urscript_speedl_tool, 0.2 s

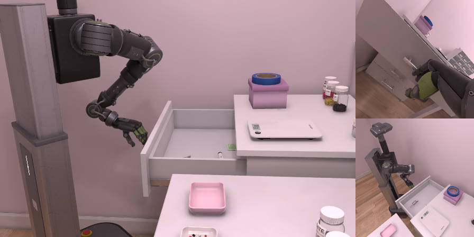R -174 572 1416, 30 95 -3, 95 -30 -12, 36, tips 16 21 113, 25 78 114, 6 69 113, -12 75 111, -28 79 98. Camera 605, -1 32 95, 100 3 0

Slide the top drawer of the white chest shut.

speedl(in_tool([-0.002, 0.205, 0.071, -0.14, -0.01, 0.01]), a=5)
rq_move(127)
set_thumb([0.000, 0.000, 0.000])
set_index([0.000, 0.000, 0.000])
set_middle([-0.001, 0.020, 0.003])
set_ring([0.000, 0.008, -0.001])
set_little([0.000, 0.000, 0.000])
